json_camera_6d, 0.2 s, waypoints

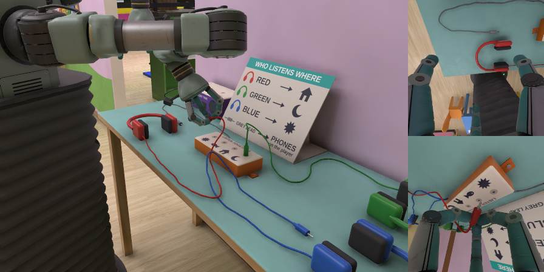R 24 -44 964, 51 84 17, 62 -50 60, 8, tips 0 -17 132, 7 6 131, -8 6 131. L -211 -289 1150, 0 92 40, 84 22 -50, 142, tips 0 82 147, 71 -41 147, -71 -41 147. Camera 1196, 0 -92 -40
{"right": {"position": [0.024, -0.044, 0.964], "rotation": [-0.591, 0.199, 0.782, 0.624, -0.502, 0.599], "gripper": 0.008, "thumb": [0.000, -0.017, 0.132], "index": [0.007, 0.006, 0.131], "middle": [-0.008, 0.006, 0.131]}, "left": {"position": [-0.211, -0.289, 1.150], "rotation": [0.546, -0.334, 0.769, 0.838, 0.222, -0.498], "gripper": 0.142, "thumb": [0.000, 0.082, 0.147], "index": [0.071, -0.041, 0.147], "middle": [-0.071, -0.041, 0.147]}}

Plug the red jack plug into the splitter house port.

{"right": {"position": [0.073, -0.040, 0.935], "rotation": [-0.544, 0.428, 0.721, 0.456, -0.571, 0.683], "gripper": 0.000, "thumb": [0.000, -0.007, 0.126], "index": [0.004, -0.002, 0.127], "middle": [-0.003, -0.003, 0.125]}, "left": {"position": [-0.211, -0.289, 1.150], "rotation": [0.546, -0.335, 0.768, 0.838, 0.222, -0.499], "gripper": 0.142, "thumb": [0.000, 0.082, 0.147], "index": [0.071, -0.041, 0.147], "middle": [-0.071, -0.041, 0.147]}}
